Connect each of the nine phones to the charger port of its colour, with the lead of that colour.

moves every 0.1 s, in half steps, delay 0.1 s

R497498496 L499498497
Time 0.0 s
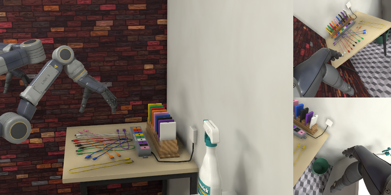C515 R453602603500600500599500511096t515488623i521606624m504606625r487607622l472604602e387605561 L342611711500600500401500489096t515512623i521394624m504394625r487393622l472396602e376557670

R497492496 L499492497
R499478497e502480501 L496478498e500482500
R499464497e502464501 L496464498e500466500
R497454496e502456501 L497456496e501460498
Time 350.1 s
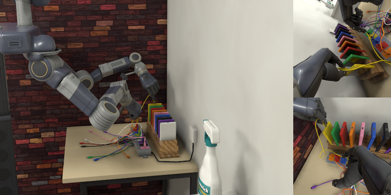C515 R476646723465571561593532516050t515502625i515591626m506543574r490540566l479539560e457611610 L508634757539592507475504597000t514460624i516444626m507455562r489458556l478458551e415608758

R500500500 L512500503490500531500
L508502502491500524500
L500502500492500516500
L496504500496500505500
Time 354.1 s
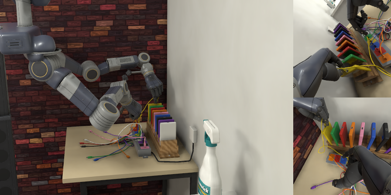C515 R476646723465571561593532516050t515502625i515591626m506543574r490540566l479539560e457611610 L510637757523597502472504596000t505454621i517446625m507455562r490457556l478458551e423596757

Lt515481493i503516491
Lt508491497i500501500
hold
hold
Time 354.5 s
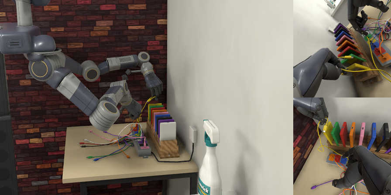C515 R476646723465571561593532516050t515502625i515591626m506543574r490540566l479539560e457611610 L509636758522597502472504596000t508446619i520465617m507454562r490457556l478458551e423596758

Lt509490495i501503498
L496498498t509489495
Li501504498
L497498496t509489495
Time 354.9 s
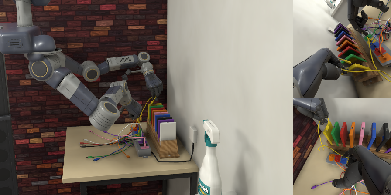C515 R476646723465571561593532516050t515502625i515591626m506543574r490540566l479539560e457611610 L509636758523597502472504596000t508446619i520464617m507454562r490457556l478458551e423596757

Lt509488495i501504498
Li501505497
L496498498
R497498496t500501500i500498499e505492498 L496496498
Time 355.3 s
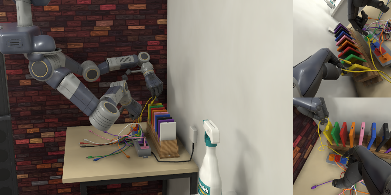C515 R476646723465571561593532516050t515502625i515591626m506543574r490540566l479539560e457611610 L510636757523597502472504596000t508446619i520464618m507454562r490457556l478458551e423596757

R494486480492496498500t500505495i500490487 L495488497
R491472458485492495500t501510488i501488483 L492476494
R484470430475488492500t501512483i501490484 L487462489
R478482407465484490500t501510486i502491492e518450458 L480452486
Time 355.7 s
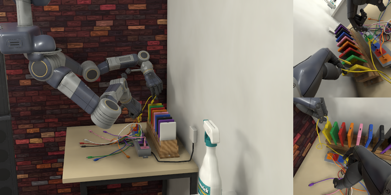C515 R475643719465575556593531517039t515508620i515580615m506543574r490540566l479539560e459608607 L509634757523597502472504596000t508446619i520464618m507454562r490457556l478458551e423597758

R477496396460482490500t500512492i501490498e513448453 L466452484
R478508394462480491500t500510497i501489500e504456451 L451458483499498502500
R479516395462480491500t501511499i500495500e497462450 L443478488498480504500
R481522396462480491500t501506500i500498500e496462454 L443496495497458505500
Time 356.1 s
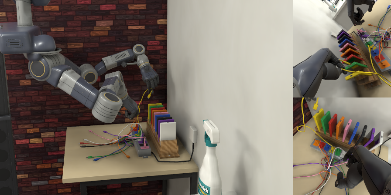C515 R471642696465589530593529521019t516522606i517569608m506543574r490540566l479539560e461598597 L502624754522597503471504596000t508446619i520464618m507454562r490457556l478458551e419602758

R480528397463478493500t500497500i500498499m500500499r500500499l500500499e491464454 L445506500498446508500
R480530397465478494500t500496500i500498500m499500500r499500500l501500500e488466456 L449508500498444508500
R481530396465480494500t500501500r500499500e486466456 L454510503497446507500
R483532397465480494500t500503500m500500501r500500501e485466457 L458512504495446506500
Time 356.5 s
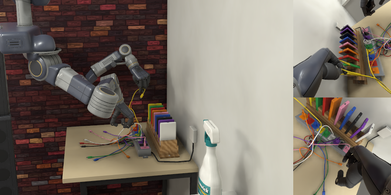C515 R467648673469595500591530527015t517524606i517566607m506543574r490540566l479539559e459590586 L491625754516598508439503579000t508446619i520464618m507454562r490457556l478458551e408616756

R485534397465480494500t500504500e484466464 L462514506495444506500
R483532401467482495500t500501499i500497499m501500500r500500499e486466469 L463516509495444506500
R486528418471486495500t500502500i500499500r500500499 L466518510496446505500
R491522440475488497500t500501499i500498499 L468522511494446504500
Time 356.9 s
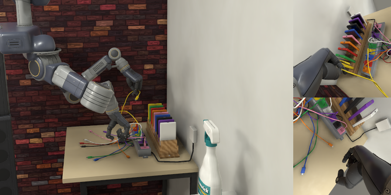C515 R465655652474593475589533532011t517528606i517565608m506543574r490540567l479539560e455583577 L483627755509599509415502552000t508446619i520464618m507454562r490457556l478458551e399625751

R495510469484492497500t501501500i500501500 L469524509494446504500
R498502490m499500500 L472524509494444504500
Ri500501501 L474524508493444501500
L473526505493446501500
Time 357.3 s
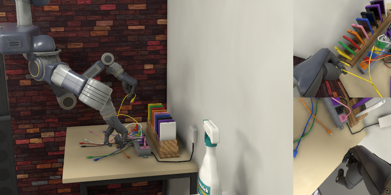C515 R463658640479589459587536533009t518529606i518564607m507543574r490540566l479539560e455581576 L475633757502600506400501508000t508446619i520464618m507454562r490457556l478458551e392632745

L473528505493446501500
L478530505493446501500
L478532505496446500500
L479534503498444499500
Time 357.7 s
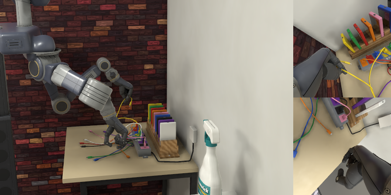C515 R463658640479589459587536533010t518529606i518565608m506543574r490540566l479539560e455581576 L470639758500600501406500467000t508446619i520464618m507454562r490457556l478458551e386636738

L479536501500444500500
L481536502500446500500
L482538500500446500500
L485542499500444500500
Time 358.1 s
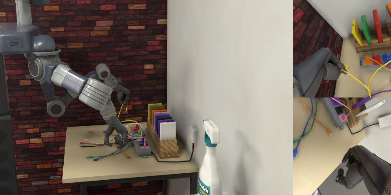C515 R463658640479589459587536533010t518529606i518565608m506543574r490540566l479539560e455581576 L466647759500600500427500432000t508446619i520464618m507454562r490457556l478458551e381638733

L486546498500444500500
L487550494500446500500
L488552492500446500500
L490554493500446500500
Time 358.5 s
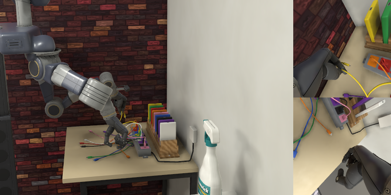C515 R463658640479589459587536533010t518529606i518565608m506543574r490540566l479539560e455581576 L463657758500600500461500408000t508446619i520464618m507454562r490457556l478458551e381638731

L494552495500460500500
L498546495500476500500
L500540496
L499536497
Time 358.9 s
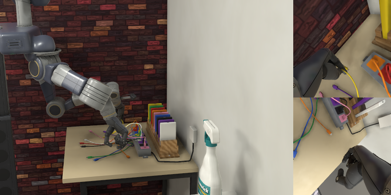C515 R463658640479589459587536533010t518529606i518565608m506543574r490540566l479539560e455581576 L463669756500600500490500401000t508446619i520464618m507454562r490457556l478458551e383638730

L497532496500500500500
L500524496
L502512496
hold
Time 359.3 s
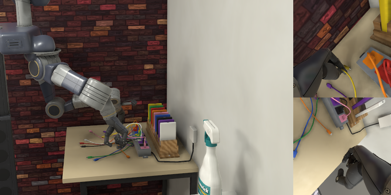C515 R463658640479589459587536533010t518529606i518565608m506543574r490540566l479539560e455581576 L463676756499600500491500400000t508446619i520464618m507454562r490457556l478458551e382638729

hold
L497498501
hold
L497500501
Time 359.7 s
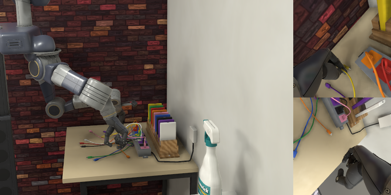C515 R463658640479589459587536533010t518529606i518565608m506543574r490540566l479539560e455581576 L463676755500600500491500400000t508446619i520464618m507454562r490457556l478458551e382638729

R497500501
R496500503 L498500504
L498500504
hold
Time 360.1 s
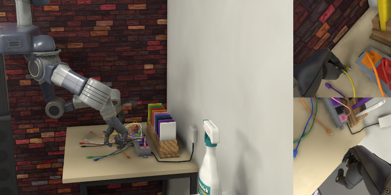C515 R463658641479589459587536533010t518529606i518565608m506543574r490540566l479539560e455581577 L463676756500600500491500400000t508446619i520464618m507454562r490457556l478458551e382638729

hold
L490478506500496500500
L480460515500490500500
L473460518500486500500
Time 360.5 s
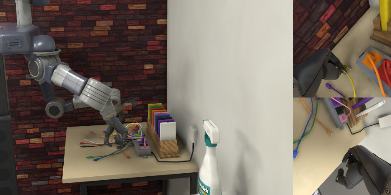C515 R463658641479589459587536533010t518529606i518565608m506543574r490540566l479539560e455581577 L462675756499600500492500400000t508446619i520464618m507454562r490457556l478458551e382638729

L468472520500482500500
L458482522500476500500
L449490524500470500500
L448494521500468500500
